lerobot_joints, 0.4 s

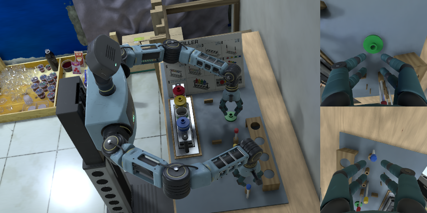R joints 105 46 -119 79 -76 75 14, 551 -299 175, 0 0 -100, -97 -25 0, 30, tips 18 -23 131, 19 23 131, -19 24 131, -19 -24 131. L joints 69 24 -79 60 -94 78 18, 565 111 81, -7 -25 -97, 96 -27 0, 31, tips 18 23 131, 19 -24 131, -19 -24 131, -19 23 131. Torso joints 741. Base. Camera 335 -988 1601, -6 62 -79, 99 -8 -14
{"right_j1.pos": 104.9, "right_j2.pos": 46.0, "right_j3.pos": -118.6, "right_j4.pos": 79.0, "right_j5.pos": -75.9, "right_j6.pos": 74.8, "right_j7.pos": 14.3, "right_grip.pos": 27, "right_thumb_x.pos": 18.5, "right_thumb_y.pos": -23.4, "right_thumb_z.pos": 131.2, "right_index_x.pos": 18.6, "right_index_y.pos": 23.3, "right_index_z.pos": 131.4, "right_middle_x.pos": -18.6, "right_middle_y.pos": 23.5, "right_middle_z.pos": 131.3, "right_ring_x.pos": -18.6, "right_ring_y.pos": -23.6, "right_ring_z.pos": 131.1, "left_j1.pos": 69.2, "left_j2.pos": 23.8, "left_j3.pos": -78.6, "left_j4.pos": 60.4, "left_j5.pos": -93.7, "left_j6.pos": 77.7, "left_j7.pos": 18.0, "left_grip.pos": 27, "left_thumb_x.pos": 18.3, "left_thumb_y.pos": 23.1, "left_thumb_z.pos": 131.3, "left_index_x.pos": 18.6, "left_index_y.pos": -23.7, "left_index_z.pos": 131.2, "left_middle_x.pos": -18.6, "left_middle_y.pos": -23.6, "left_middle_z.pos": 130.9, "left_ring_x.pos": -18.6, "left_ring_y.pos": 23.5, "left_ring_z.pos": 131.1, "t1.pos": 740.8, "forward.pos": 0.0, "left.pos": 0.0, "turn_left.pos": 0.0}

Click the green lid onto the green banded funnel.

{"right_j1.pos": 104.9, "right_j2.pos": 45.9, "right_j3.pos": -118.6, "right_j4.pos": 78.9, "right_j5.pos": -75.9, "right_j6.pos": 74.9, "right_j7.pos": 14.3, "right_grip.pos": 27, "right_thumb_x.pos": 18.5, "right_thumb_y.pos": -23.4, "right_thumb_z.pos": 131.2, "right_index_x.pos": 18.6, "right_index_y.pos": 23.5, "right_index_z.pos": 131.4, "right_middle_x.pos": -18.6, "right_middle_y.pos": 23.7, "right_middle_z.pos": 131.3, "right_ring_x.pos": -18.6, "right_ring_y.pos": -23.7, "right_ring_z.pos": 131.1, "left_j1.pos": 66.4, "left_j2.pos": 21.4, "left_j3.pos": -79.5, "left_j4.pos": 55.8, "left_j5.pos": -94.5, "left_j6.pos": 74.3, "left_j7.pos": 15.3, "left_grip.pos": 27, "left_thumb_x.pos": 18.3, "left_thumb_y.pos": 23.0, "left_thumb_z.pos": 131.3, "left_index_x.pos": 18.6, "left_index_y.pos": -23.7, "left_index_z.pos": 131.3, "left_middle_x.pos": -18.6, "left_middle_y.pos": -23.2, "left_middle_z.pos": 131.0, "left_ring_x.pos": -18.6, "left_ring_y.pos": 23.1, "left_ring_z.pos": 131.6, "t1.pos": 740.8, "forward.pos": 0.0, "left.pos": 0.0, "turn_left.pos": 0.0}
